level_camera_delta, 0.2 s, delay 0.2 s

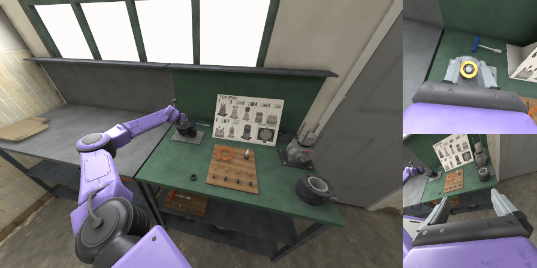R 383 211 -82, 4 50 87, 96 21 -17, 94. L -124 464 764, 17 61 77, 98 0 -21, 41. Head 43 38. Camera 609, 0 61 79, 100 0 0

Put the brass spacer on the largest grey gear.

R500500500500500500500 L500519501500500500484 E499500
